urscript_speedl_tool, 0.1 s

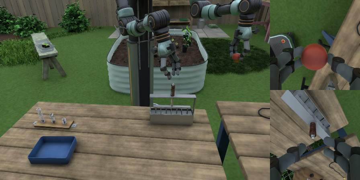R 149 360 744, 26 94 -22, 66 0 75, 31, tips 0 -25 145, 12 24 146, -12 24 146. L 508 349 903, 0 100 0, 16 0 -99, 38, tips 0 28 145, 12 -27 146, -12 -27 146. Base. Camera 618, -2 50 86, 100 4 0

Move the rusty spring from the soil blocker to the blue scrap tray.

speedl(in_tool([0.047, -0.027, 0.101, 0.00, 0.00, 0.00]), a=5) # right
rq_move(195) # right
set_thumb([0.000, 0.023, -0.001]) # right
set_index([0.000, -0.023, -0.001]) # right
set_middle([0.000, -0.023, -0.001]) # right
speedl(in_tool([0.000, 0.000, 0.000, 0.00, 0.00, 0.00]), a=5) # left
rq_move(208) # left
set_thumb([0.000, 0.000, 0.000]) # left
set_index([0.000, 0.000, 0.000]) # left
set_middle([0.000, 0.000, 0.000]) # left
set_base([0.000, 0.000, 0.00])
